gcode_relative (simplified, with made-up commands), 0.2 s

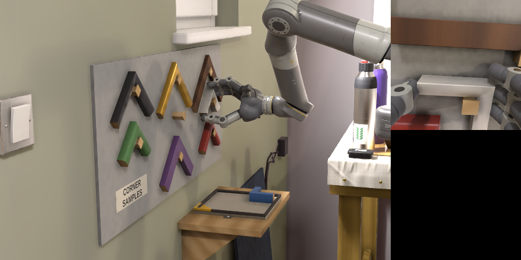R 263 -666 1225, 59 -81 1, -57 -41 71, 97, tips 0 -60 176, 30 51 178, 0 60 178, -30 59 178. Camera 1449 1015 1517, -54 -82 -18, -83 56 -2

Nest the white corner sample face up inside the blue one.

G91 G1 X-1.6 Y2.7 Z4.1 A0.0 B0.0 C0.0 S81.5
M100 (thumb) 0.0 0.9 0.0
